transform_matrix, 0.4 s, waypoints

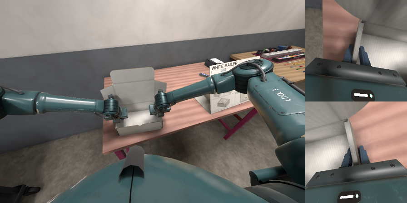R 500 -100 25, 40 -1 -91, 5 -100 4, 22. L 494 132 27, 42 6 -91, 3 -100 -5, 20. Base. Head -8 45. Camera 106 -12 529, 70 -10 -71, -14 -99 0
right matrix: 0.914 0.049 0.403 0.500 0.060 -0.998 -0.014 -0.100 0.402 0.037 -0.915 0.025; gripper: 0.022
left matrix: 0.908 0.029 0.419 0.494 0.005 -0.998 0.058 0.132 0.420 -0.050 -0.906 0.027; gripper: 0.020
base: 0.000 0.000 0.000
head: -0.140 0.787

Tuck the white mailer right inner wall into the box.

right matrix: 0.898 0.039 0.439 0.503 0.059 -0.998 -0.031 -0.100 0.437 0.054 -0.898 0.009; gripper: 0.036
left matrix: 0.899 0.029 0.436 0.494 0.003 -0.998 0.061 0.134 0.437 -0.053 -0.898 0.021
